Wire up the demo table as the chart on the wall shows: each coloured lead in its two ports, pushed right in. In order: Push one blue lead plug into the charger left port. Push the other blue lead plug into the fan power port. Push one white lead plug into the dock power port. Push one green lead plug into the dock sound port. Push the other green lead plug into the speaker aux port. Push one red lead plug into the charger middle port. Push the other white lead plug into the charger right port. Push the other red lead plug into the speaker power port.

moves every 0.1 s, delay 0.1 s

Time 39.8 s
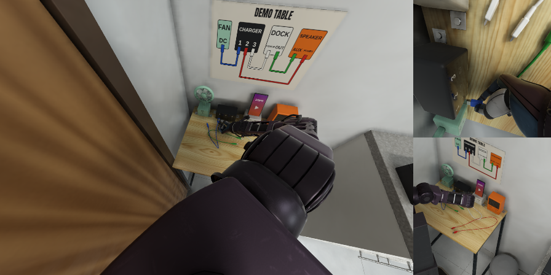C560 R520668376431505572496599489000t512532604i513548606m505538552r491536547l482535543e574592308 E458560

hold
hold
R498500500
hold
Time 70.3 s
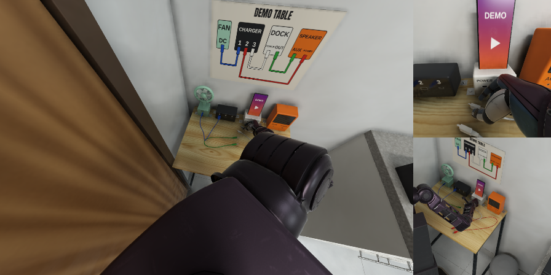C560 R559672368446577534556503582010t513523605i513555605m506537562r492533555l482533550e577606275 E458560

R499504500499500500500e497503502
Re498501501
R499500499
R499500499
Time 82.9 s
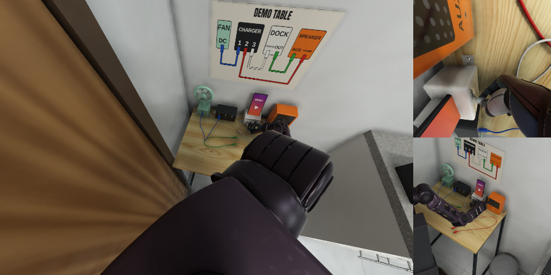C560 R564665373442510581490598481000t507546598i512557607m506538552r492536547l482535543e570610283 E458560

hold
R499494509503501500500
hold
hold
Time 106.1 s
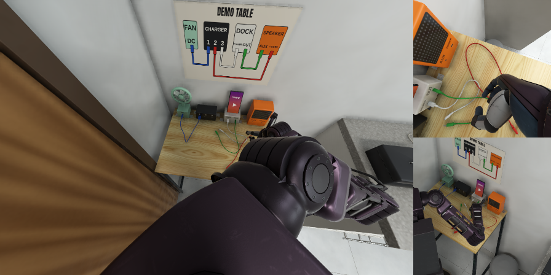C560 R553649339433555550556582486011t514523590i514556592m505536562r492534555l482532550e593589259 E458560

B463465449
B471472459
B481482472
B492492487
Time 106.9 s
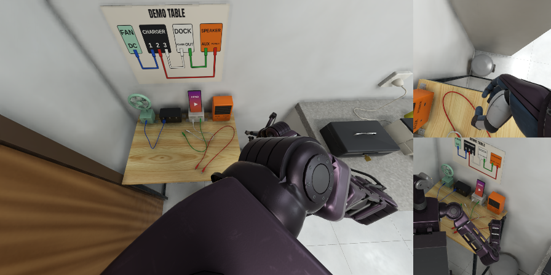C560 R552649339433555550556582487011t514523590i514556592m505536562r492534555l482532550e593590260 E458560

hold
hold
hold
hold
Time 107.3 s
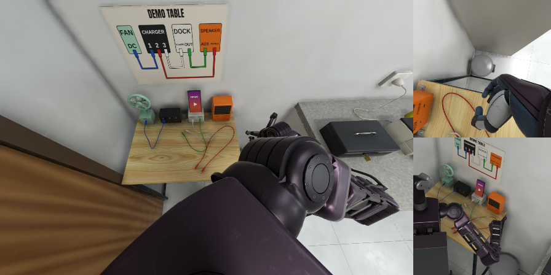C560 R552649339433554550556582486011t514523590i514556592m505536562r492534555l482532550e592589260 E458560

hold
hold
R495496500497500502500e499502503
R491491501493501506500e500501508
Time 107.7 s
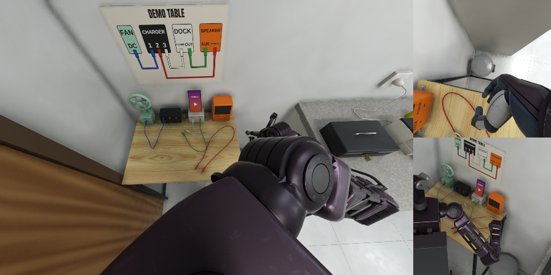C560 R552649339432554549555582485011t514523590i514556592m505536562r492534555l482532550e592590260 E458560

R485490503487500510500e502498519
R480493503482499513500
R473495505478496514500
R468496506476492513500e502486555
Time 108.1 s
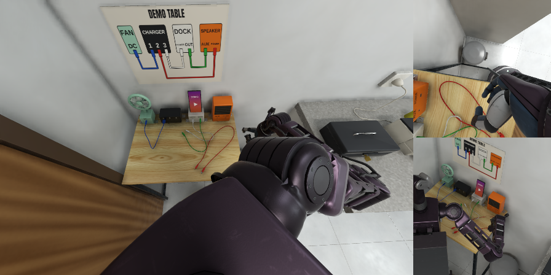C560 R543645340422552535540584465011t514523590i514556592m505536562r492534555l482532550e593589272 E458560

R463497508476487510500e499474570
R461500509478484507500e489471577
R463501509483482503500e480475570
R467502508488482499500e473483559
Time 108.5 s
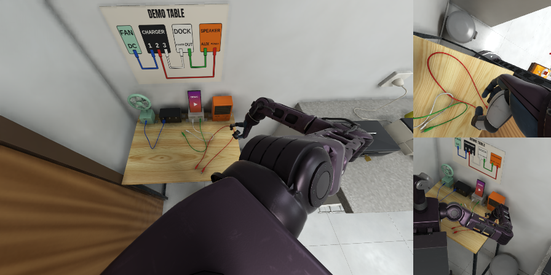C560 R527645342412548501541575448011t514523590i514556592m505536562r492534555l482532550e589578301 E458560

R471503507492483497500e469499544
R472503507496483495500e468513530
R471504506500483493500e468513526
R469505506501483492500e466501530
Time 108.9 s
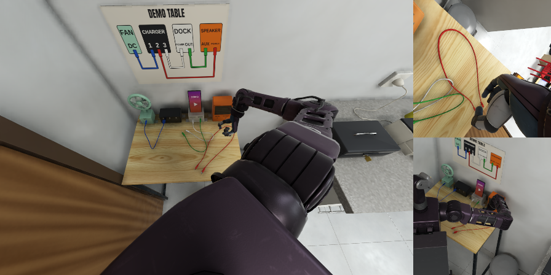C560 R517647344418552477556569454011t514523590i514556592m505536562r492534555l482532550e579580313 E458560

R467507508505482489500e462494533
R462508509511480486500e457493532
R461509508516481485500e457495527
R463509507519484485500e458496521
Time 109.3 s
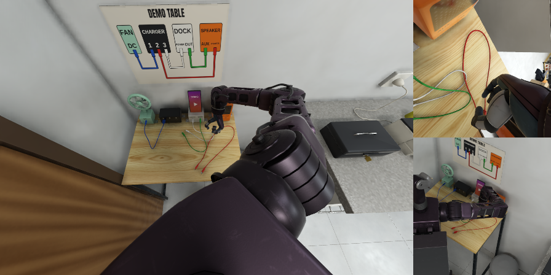C560 R501651347440571464579559484011t514523590i514556592m505536562r492534555l482532550e558579329 E458560

R465510505522486486500e459497517
R467511504524488487500e459497514
R469512504525491488500e459497511
R470512503526493489500e456499508
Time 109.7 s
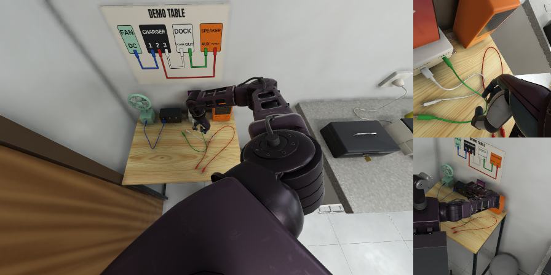C560 R488657351462591483590541516011t514523590i514556592m505536562r492534555l482532550e540577336 E458560

R472513502527494490500e453499505
R474514502528495491500e448500501
R475515502529497492500e445504495
R477517502529498493500e443508488
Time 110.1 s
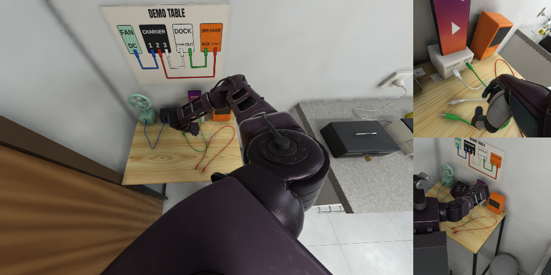C560 R477663354474595519592518535011t514523590i514556592m505536562r492534555l482532550e518578336 E458560

R479516501526499495500e444511482
R483514501522499497500e452511479
R487515501515499498500e464513479
R489515501506500499500e480515483
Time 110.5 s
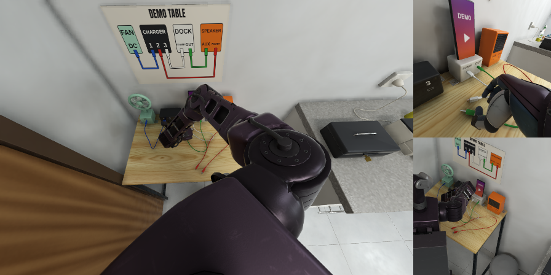C560 R469670356478585548591500541011t514523590i514556592m505536562r492534555l482532550e498582328 E458560

R493510500
hold
hold
hold
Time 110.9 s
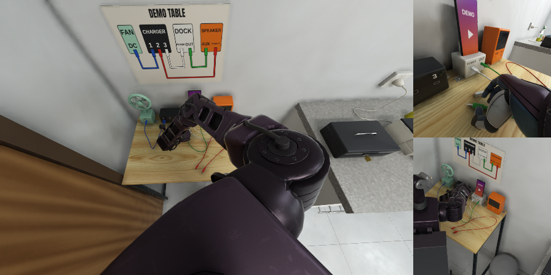C560 R467672357479585548592500540011t514523590i514556592m505536562r492534555l482532550e496585325 E458560

hold
hold
R501499498
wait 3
R501505500
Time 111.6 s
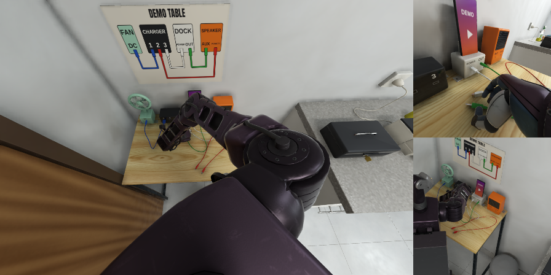C560 R468672356479585548592500540011t514523590i514556592m505536562r492534555l482532550e496585326 E458560

R502511500501499500500
R501511499
R500508498
R499504499
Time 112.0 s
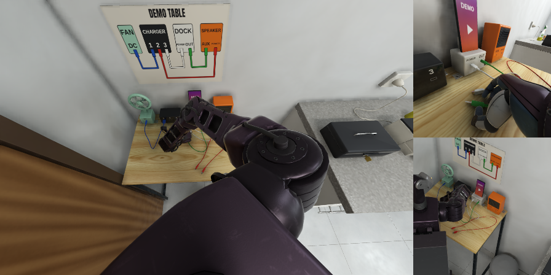C560 R468676357478585549591500541011t514523590i514556592m505536562r492534555l482532550e496588323 E458560

R500502499
hold
hold
R500500499
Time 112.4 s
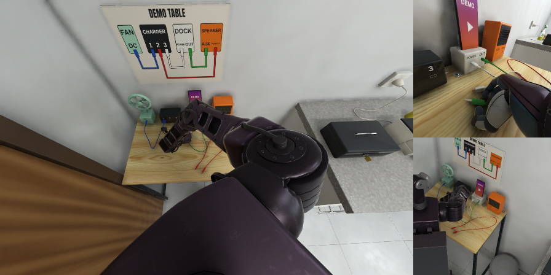C560 R468677357478585549591500541011t514523590i514556592m505536562r492534555l482532550e496589323 E458560

Rt500505500i500495500
hold
Ri501495500
Ri501495500
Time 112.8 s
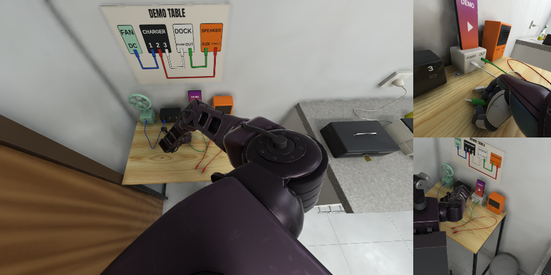C560 R468677357478585549591500541006t515526590i515552592m505536562r492534555l482532550e496589323 E458560

Ri501495500
Rt499501500i500495500
Rt499497500i500495500
Rt500507497i501492496m500500499r500500499l500500499
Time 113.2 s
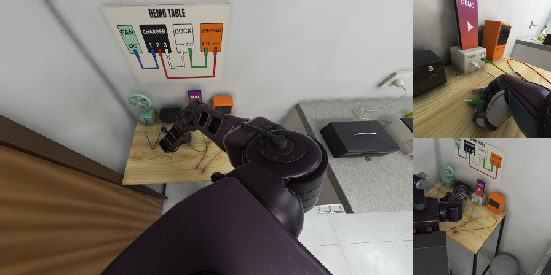C560 R468677357478585549591500541002t515527590i515547592m505536562r492534555l482532550e496589323 E458560

Rt502516492i503485490m500500497r500500497l501500498
Rt503520489i504484487
Rt502515493i503488492m500500497l501501498
Rt501510495i502491495m500500497r500500498l501500498
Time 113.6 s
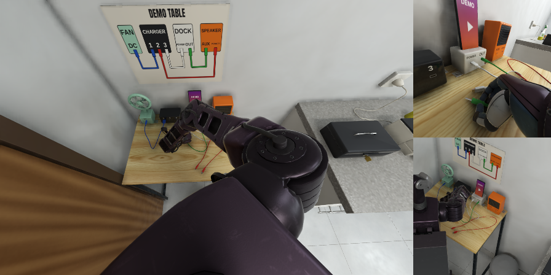C560 R468677357478585549591500541000t515528590i516545591m505536560r492534553l483533548e496589323 E458560

Rr500500498
Rm500500497r500500498l500500498
Rr500500498l500500498
hold
Rm500500498r500500498l500501498
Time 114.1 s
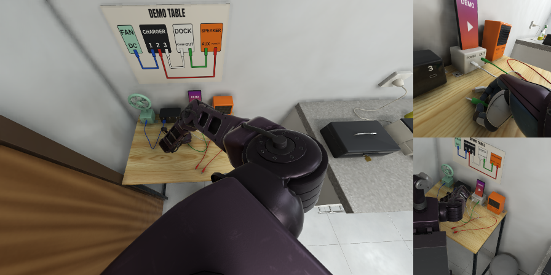C560 R468677357478585549591500541000t515528590i516545591m505537555r492534549l482533544e496589323 E458560

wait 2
R502489499499501501500m500501498r500501499l500501499
R505476499497502502500
R513467499491505507500t501511494i502490493
R522463498486509513500t501513493i503488492r500501499l500501500
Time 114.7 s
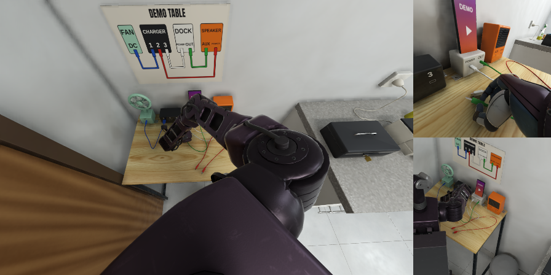C560 R469672357478585547592502540000t515528590i516545591m505537553r492535548l482534543e498584327 E458560

R530465498484512517500t501515491i503487490
R536471498484514520500t502517490i503485489
R540480498486515523500t502519488i504483487r499501500
R543488500489515524500t502521487i504482485
